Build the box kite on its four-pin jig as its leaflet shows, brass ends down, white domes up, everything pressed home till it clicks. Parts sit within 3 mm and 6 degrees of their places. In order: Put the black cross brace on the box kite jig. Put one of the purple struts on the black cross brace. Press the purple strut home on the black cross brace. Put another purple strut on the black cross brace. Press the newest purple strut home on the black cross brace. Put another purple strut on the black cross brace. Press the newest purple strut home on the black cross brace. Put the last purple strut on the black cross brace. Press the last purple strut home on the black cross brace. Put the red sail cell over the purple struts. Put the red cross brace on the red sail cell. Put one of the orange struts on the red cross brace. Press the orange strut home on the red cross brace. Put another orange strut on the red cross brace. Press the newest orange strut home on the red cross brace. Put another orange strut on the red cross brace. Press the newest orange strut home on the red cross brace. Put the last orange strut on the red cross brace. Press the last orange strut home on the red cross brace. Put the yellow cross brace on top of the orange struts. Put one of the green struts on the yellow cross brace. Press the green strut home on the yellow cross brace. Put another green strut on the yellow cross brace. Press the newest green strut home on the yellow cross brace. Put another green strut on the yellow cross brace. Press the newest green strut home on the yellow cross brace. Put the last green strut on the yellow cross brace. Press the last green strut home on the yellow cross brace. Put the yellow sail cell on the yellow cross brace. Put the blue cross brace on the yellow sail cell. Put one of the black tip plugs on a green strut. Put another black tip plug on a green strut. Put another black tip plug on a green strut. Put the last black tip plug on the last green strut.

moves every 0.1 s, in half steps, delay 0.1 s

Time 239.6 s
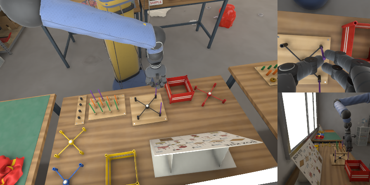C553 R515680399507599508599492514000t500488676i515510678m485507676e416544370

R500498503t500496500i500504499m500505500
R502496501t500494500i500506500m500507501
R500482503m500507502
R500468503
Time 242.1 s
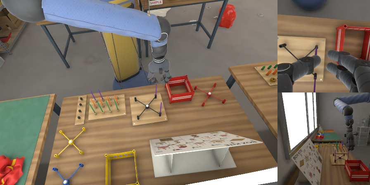C553 R519673401507599508599492514011t500483675i515517678m485517678e420541369

R500506503
R500506503t500496502
R500506503t500495503
Rt500494503
Rt500493503
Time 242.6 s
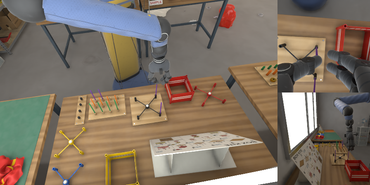C553 R520674401507599508599492514010t500485675i515517678m485517678e420541369

Rt500492503
Rt500492503
Rt500492504
Rt500492504
Rt500492504
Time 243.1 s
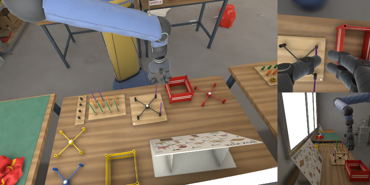C553 R520673401506599508599493514012t500482676i515517678m485517678e420541369

Rt500493503
R500498503
hold
R499488504
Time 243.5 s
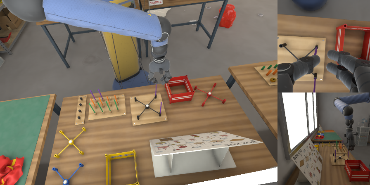C553 R520673401506599508599493514017t500478679i515517678m485517678e420541369

R498466506t500503498
R482456503t500505497
R444468499t500505498
R410486500e408486503
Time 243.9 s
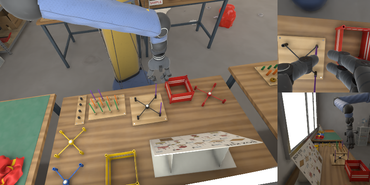C553 R517667401507599508599492514015t500479677i515517678m485517678e412537369

R394500498e391492508
R393504496e392498514
R393506496500502500500e390500520
R392506498e386498524
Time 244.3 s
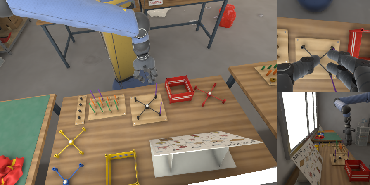C553 R491668399508599508599491513014t500481677i515517678m485517678e390536372

R392506498e387500530
R392504498e390498535
R392504498
R392506498
